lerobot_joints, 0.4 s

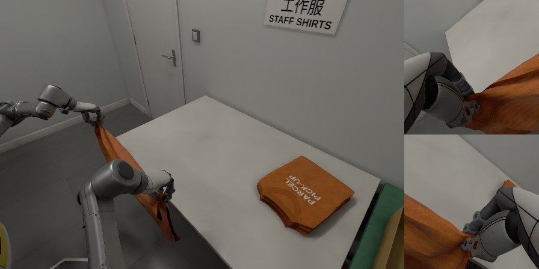R joints 57 75 -32 132 68 -92 65, 579 -291 210, 0 1 -100, 100 -1 0, 0, tips 17 41 134, 26 53 135, 6 53 135, -11 51 132. L joints 60 75 -36 132 69 -91 66, 583 281 209, 0 0 -100, -100 0 0, 0, tips 18 -48 131, 18 -65 136, 6 -62 136, -12 -57 131. Torso joints 581. Base. Camera 415 -678 792, 53 57 -63, 72 -70 -2
{"right_j1.pos": 56.7, "right_j2.pos": 75.1, "right_j3.pos": -32.0, "right_j4.pos": 132.5, "right_j5.pos": 68.3, "right_j6.pos": -91.7, "right_j7.pos": 65.3, "right_grip.pos": 0, "right_thumb_x.pos": 16.9, "right_thumb_y.pos": 40.7, "right_thumb_z.pos": 134.4, "right_index_x.pos": 26.2, "right_index_y.pos": 53.1, "right_index_z.pos": 135.4, "right_middle_x.pos": 5.7, "right_middle_y.pos": 53.2, "right_middle_z.pos": 135.5, "right_ring_x.pos": -11.5, "right_ring_y.pos": 51.3, "right_ring_z.pos": 131.8, "left_j1.pos": 59.8, "left_j2.pos": 74.7, "left_j3.pos": -35.7, "left_j4.pos": 132.0, "left_j5.pos": 68.5, "left_j6.pos": -91.1, "left_j7.pos": 66.0, "left_grip.pos": 0, "left_thumb_x.pos": 18.4, "left_thumb_y.pos": -48.1, "left_thumb_z.pos": 130.8, "left_index_x.pos": 18.4, "left_index_y.pos": -64.6, "left_index_z.pos": 135.8, "left_middle_x.pos": 6.5, "left_middle_y.pos": -62.2, "left_middle_z.pos": 135.6, "left_ring_x.pos": -11.7, "left_ring_y.pos": -57.5, "left_ring_z.pos": 131.3, "t1.pos": 580.9, "forward.pos": 0.0, "left.pos": 0.0, "turn_left.pos": 0.0}

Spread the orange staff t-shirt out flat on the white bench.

{"right_j1.pos": 56.6, "right_j2.pos": 75.0, "right_j3.pos": -32.1, "right_j4.pos": 132.6, "right_j5.pos": 68.2, "right_j6.pos": -91.7, "right_j7.pos": 65.3, "right_grip.pos": 0, "right_thumb_x.pos": 22.9, "right_thumb_y.pos": 81.7, "right_thumb_z.pos": 112.5, "right_index_x.pos": 18.1, "right_index_y.pos": 30.4, "right_index_z.pos": 123.2, "right_middle_x.pos": 5.3, "right_middle_y.pos": 40.0, "right_middle_z.pos": 128.1, "right_ring_x.pos": -11.5, "right_ring_y.pos": 52.0, "right_ring_z.pos": 131.7, "left_j1.pos": 59.7, "left_j2.pos": 74.7, "left_j3.pos": -35.9, "left_j4.pos": 132.0, "left_j5.pos": 68.3, "left_j6.pos": -91.1, "left_j7.pos": 66.1, "left_grip.pos": 0, "left_thumb_x.pos": 21.5, "left_thumb_y.pos": -76.1, "left_thumb_z.pos": 115.3, "left_index_x.pos": 21.5, "left_index_y.pos": -39.1, "left_index_z.pos": 124.9, "left_middle_x.pos": 6.2, "left_middle_y.pos": -50.3, "left_middle_z.pos": 129.8, "left_ring_x.pos": -11.6, "left_ring_y.pos": -56.5, "left_ring_z.pos": 130.9, "t1.pos": 581.3, "forward.pos": 0.0, "left.pos": 0.0, "turn_left.pos": 0.0}
